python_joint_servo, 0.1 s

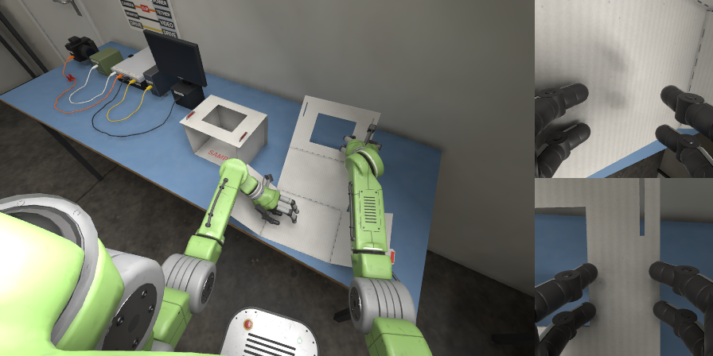R joints -10 -6 53 58 -3 -59 127, 722 -148 173, 85 -11 -52, -12 -99 0, 40, tips 18 -28 147, 18 28 147, -18 33 147, -18 -32 147. L joints 2 -25 69 46 78 -113 125, 457 47 38, -1 -66 -75, -1 -75 66, 56, tips 18 36 147, 18 -36 147, -18 -36 147, -18 36 147. Torso joints 742. Base. Camera 102 19 759, 56 15 -81, 26 -97 0
right.servo_j([-0.175, -0.097, 0.933, 1.016, -0.057, -1.027, 2.216])
right.gripper.move(0.040)
right.move_thumb(0.018, -0.028, 0.147)
right.move_index(0.018, 0.028, 0.147)
right.move_middle(-0.018, 0.033, 0.147)
right.move_ring(-0.018, -0.032, 0.147)
left.servo_j([0.039, -0.429, 1.203, 0.807, 1.363, -1.972, 2.185])
left.gripper.move(0.056)
left.move_thumb(0.018, 0.036, 0.147)
left.move_index(0.018, -0.036, 0.147)
left.move_middle(-0.018, -0.036, 0.147)
left.move_ring(-0.018, 0.036, 0.147)
torso.move(0.742)
base.move(0.000, 0.000, 0.000)

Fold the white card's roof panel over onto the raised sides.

right.servo_j([-0.146, 0.096, 0.877, 0.818, 0.057, -1.127, 2.195])
right.move_index(0.018, 0.028, 0.146)
right.move_middle(-0.018, -0.001, 0.135)
right.move_ring(-0.018, -0.001, 0.136)
left.servo_j([0.041, -0.424, 1.195, 0.803, 1.367, -1.967, 2.177])
left.gripper.move(0.063)
left.move_index(0.018, -0.042, 0.147)
left.move_middle(-0.018, -0.039, 0.148)
left.move_ring(-0.018, 0.036, 0.146)
